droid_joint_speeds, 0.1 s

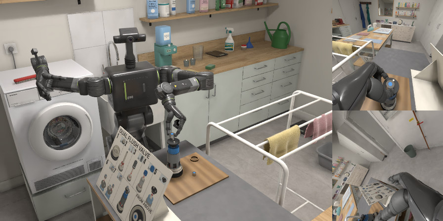R joints 94 133 -48 124 123 -60 94, 251 -448 415, 72 66 -22, 56 -74 -37, 96, tips 15 -12 123, 21 106 124, 4 106 125, -13 107 122, -28 104 102. L joints 99 21 -87 96 47 -82 131, 591 -6 218, 41 -48 -78, -77 -64 0, 11, tips 15 -28 124, 16 -64 126, 7 -45 63, -10 -43 56, -22 -42 50. Torso joints 295. Base. Camera 1668 -505 902, -83 36 -43, 41 91 -3

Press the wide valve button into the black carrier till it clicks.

[0.00, 0.00, 0.00, 0.00, 0.00, 0.00, 0.00, 0.00, 0.000, 0.000, 0.000, 0.000, 0.000, 0.000, 0.000, 0.000, 0.000, 0.000, 0.000, 0.000, 0.000, 0.000, 0.000, -0.05, 0.01, -0.02, 0.05, -0.05, 0.00, 0.05, 1.00, 0.000, 0.000, 0.000, 0.000, 0.000, 0.000, 0.000, 0.000, 0.000, 0.000, 0.000, 0.000, 0.000, 0.000, 0.000, 0.000, 0.000, 0.000, 0.00]
